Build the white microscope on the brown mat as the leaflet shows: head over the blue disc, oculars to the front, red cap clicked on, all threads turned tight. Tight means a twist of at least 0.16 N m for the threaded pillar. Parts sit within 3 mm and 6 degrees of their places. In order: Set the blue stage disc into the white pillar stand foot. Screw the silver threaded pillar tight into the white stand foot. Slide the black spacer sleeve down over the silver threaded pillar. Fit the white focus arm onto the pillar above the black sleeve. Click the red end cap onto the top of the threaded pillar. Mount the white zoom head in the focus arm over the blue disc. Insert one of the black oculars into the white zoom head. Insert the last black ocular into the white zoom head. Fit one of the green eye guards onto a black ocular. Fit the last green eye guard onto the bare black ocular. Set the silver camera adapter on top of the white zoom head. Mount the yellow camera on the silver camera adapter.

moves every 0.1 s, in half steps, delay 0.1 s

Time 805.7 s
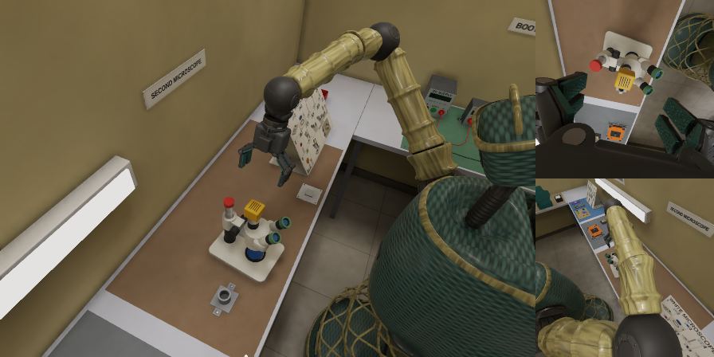C546 R510658406487597481587502451112e599602506

done
